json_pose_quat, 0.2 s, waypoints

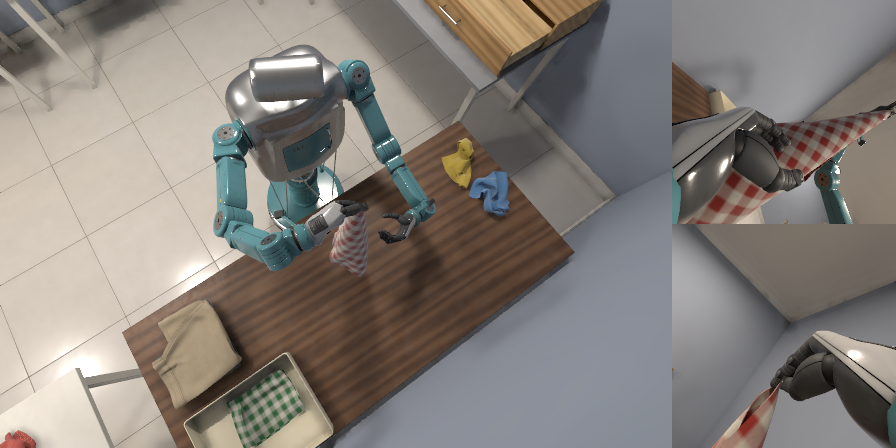R 543 -79 671, 8 87 -49, 12 48 87, 0, tips 10 48 121, 20 39 121, 4 52 128. L 548 50 303, -54 -66 53, -77 63 0, 40, tips 15 -19 124, 21 -74 125, 4 -75 125. Base. Camera 755 -288 1487, -24 16 -96, 55 83 0
{"right": {"position": [0.543, -0.079, 0.671], "rotation": [0.006, 0.074, 0.861, 0.503], "gripper": 0.000, "thumb": [0.010, 0.048, 0.121], "index": [0.020, 0.039, 0.121], "middle": [0.004, 0.052, 0.128]}, "left": {"position": [0.548, 0.050, 0.303], "rotation": [0.790, 0.208, -0.440, 0.374], "gripper": 0.040, "thumb": [0.015, -0.019, 0.124], "index": [0.021, -0.074, 0.125], "middle": [0.004, -0.075, 0.125]}, "base": [0.000, 0.000, 0.000]}

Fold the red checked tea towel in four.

{"right": {"thumb": [0.019, 0.071, 0.108], "index": [0.018, 0.027, 0.114], "middle": [0.005, 0.036, 0.119]}, "left": {"gripper": 0.041}}
